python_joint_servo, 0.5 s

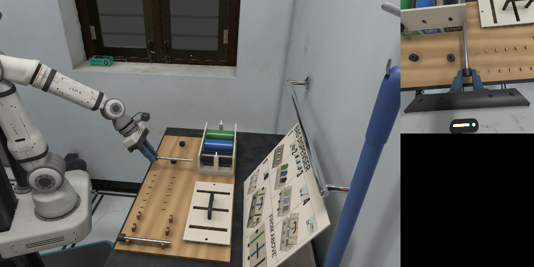R joints 0 -15 140 -32 26 49, 431 -54 901, 51 -24 -82, -41 -91 1, 21. Torso joints 302. Base. Camera 337 -988 1551, 24 82 -51, 96 -28 0
arm.servo_j([0.007, -0.261, 2.450, -0.559, 0.455, 0.852])
arm.gripper.move(0.021)
torso.move(0.302)
base.move(0.000, 0.000, 0.000)

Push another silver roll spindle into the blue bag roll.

arm.servo_j([-0.294, -0.100, 2.320, -0.745, 0.573, 1.273])
arm.gripper.move(0.010)
